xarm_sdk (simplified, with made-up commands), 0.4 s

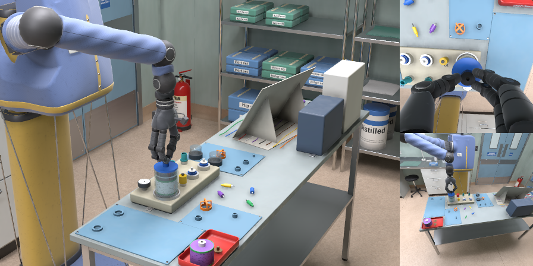R 667 -213 150, 0 0 -100, -1 -100 0, 21, tips 0 -22 175, 15 22 177, -15 21 177. Base. Camera 1766 -1876 1052, -46 80 -38, 87 50 0
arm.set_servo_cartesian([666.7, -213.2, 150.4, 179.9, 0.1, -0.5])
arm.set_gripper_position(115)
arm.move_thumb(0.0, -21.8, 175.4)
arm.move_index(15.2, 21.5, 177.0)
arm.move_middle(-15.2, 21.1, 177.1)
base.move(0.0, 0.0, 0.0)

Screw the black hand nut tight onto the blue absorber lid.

arm.set_servo_cartesian([668.4, -213.7, 149.9, 180.0, 0.1, -46.4])
arm.set_gripper_position(32)
arm.move_thumb(0.0, 2.7, 164.6)
arm.move_index(15.2, 1.6, 169.9)
arm.move_middle(-15.2, -0.7, 168.2)
base.move(0.0, 0.1, 0.0)
